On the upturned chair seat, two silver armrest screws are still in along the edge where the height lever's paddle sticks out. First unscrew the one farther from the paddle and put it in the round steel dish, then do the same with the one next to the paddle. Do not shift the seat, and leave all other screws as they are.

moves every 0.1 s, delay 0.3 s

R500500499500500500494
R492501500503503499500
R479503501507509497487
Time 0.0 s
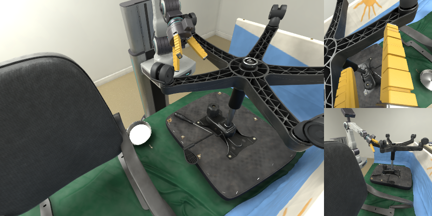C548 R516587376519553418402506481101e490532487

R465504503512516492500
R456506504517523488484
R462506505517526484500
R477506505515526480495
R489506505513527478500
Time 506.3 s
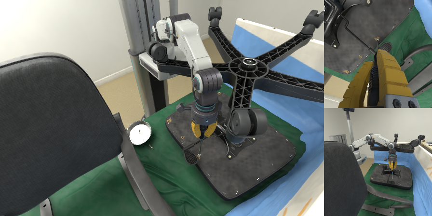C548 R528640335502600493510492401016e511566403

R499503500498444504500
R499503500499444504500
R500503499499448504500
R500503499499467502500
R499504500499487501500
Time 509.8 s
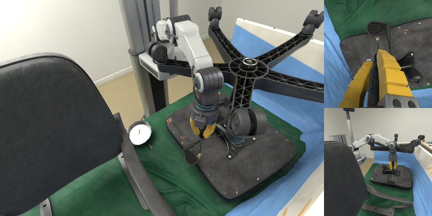C548 R528639335501600494455506589016e511567402

R500499500500532498500
hold
hold
R500500501500500500500
hold
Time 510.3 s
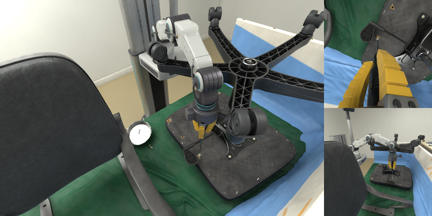C548 R528639335502600493531506595016e511566403

hold
R499500500
R499502500
R499504500
R500505500500496500500
R500505499500477501500
R500505499500457503500
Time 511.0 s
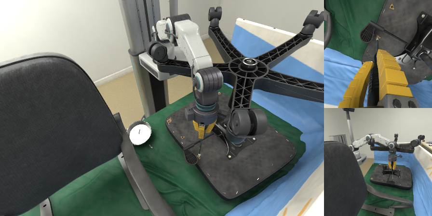C548 R528639335502600494533506594016e511566403

R499504500499446503500
R499502501499444503500
R499502500499444503500
R500502500500444504500
R500502500500444504500
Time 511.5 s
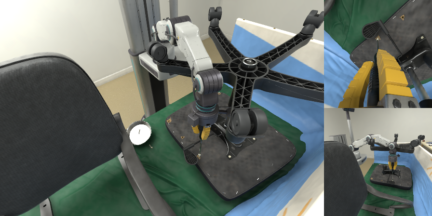C548 R528640335502600494479507598016e511567402

R499502501499444503500
R499502501499444503500
R499502500499445504500
R500502500499445504500
R500502500499444504500
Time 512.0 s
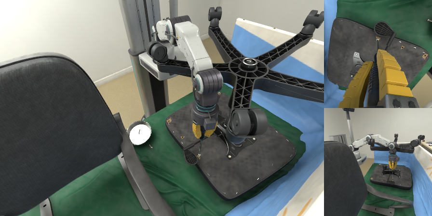C548 R528640335502600493405504531016e511567402

R500503500499444504500
R499503500499444504500
R499503500498444504500
R499503500498444504500
R500503499499444504500
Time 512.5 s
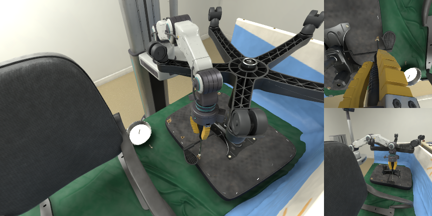C548 R528640335502600493425497434016e511566402

R500503499499444504500
R499503499498444504500
R499503500498444504500
R499503499499444504500
R499503499499445504500
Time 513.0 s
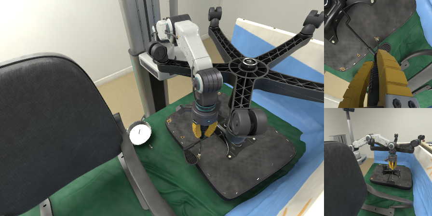C548 R528640335502600493509493401016e511566403

R499503499499445504500
R499503499499448504500
R499503499499467502500
R499503500499488501500
hold
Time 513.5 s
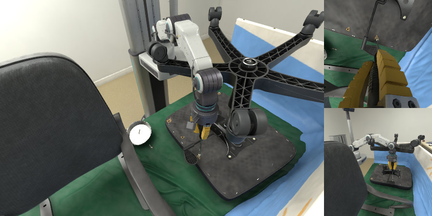C548 R528640335502600493595496468016e511566403

hold
R499498499500505500500
R499494499500514499500
R499493500500531498500
R499496500500546497500
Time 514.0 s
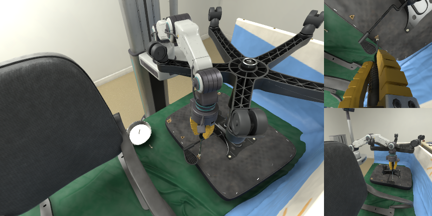C548 R528640335502600493600498496016e511566403

R500499500501552496500
R500500500501554496500
R500500501501554496500
R500499501501554496500
R500499500501554496500
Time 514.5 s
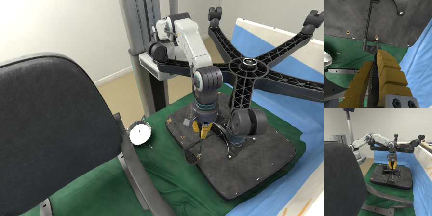C548 R528638335502600492578494438016e511565403

R499499500502554496500
R499500501502554496500
R500500500501554496500
R500499500501554496500
R500499500502555496500
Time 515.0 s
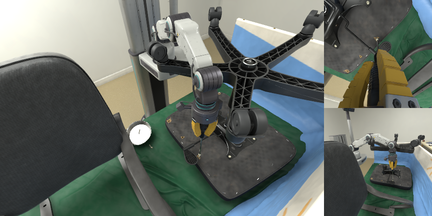C548 R528638335502600493488493401016e511565403

R500500501502555496500
R499500501502554496500
R499499501501554497500
R500499500501554497500
R500499500501554497500
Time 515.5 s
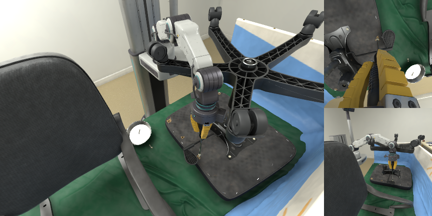C548 R528638335502600494409499459016e511566403

R500500500501554497500
R500499500501555497500
R500499500501555497500
R499499501500554497500
R499500501500554497500
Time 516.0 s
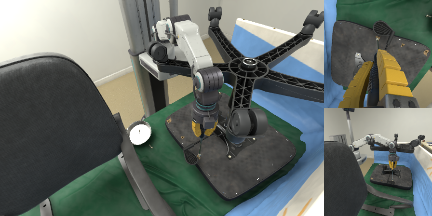C548 R528638335501600494417504556016e511566402

R500499500500554497500
R500500500501551497500
R500500500500532498500
R499499500500511499500
hold
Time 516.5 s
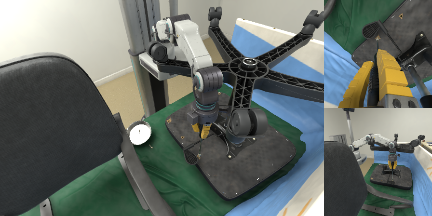C548 R528638335502600494504506600016e511566403

R500500501500500500500
R500500501
hold
hold
R499501500
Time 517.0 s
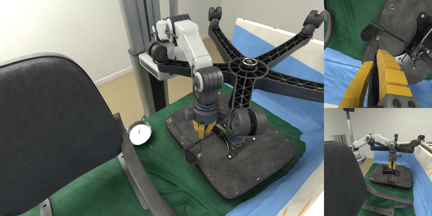C548 R528638335502600494532506594016e511566403

R500502500
R500504500
R500505500500497500500
R499504500500477501500
R499502500499456503500
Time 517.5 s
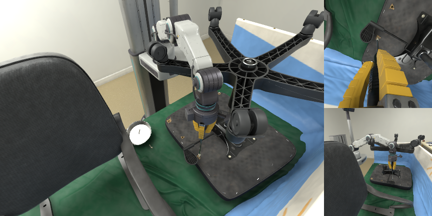C548 R528639335502600493532506594016e511566403

R499502500499447503500
R499502500499445504500
R499502500500444504500
R499502500500444504500
R499502501499444504500
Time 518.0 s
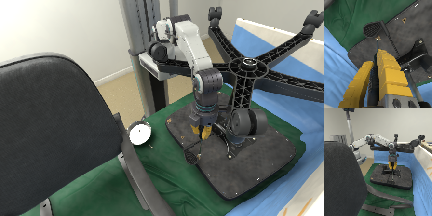C548 R528640335502600493470507595016e511567402

R499502501499444503500
R499502500499444504500
R499502500499444504500
R499502500499444504500
R499502500499444504500
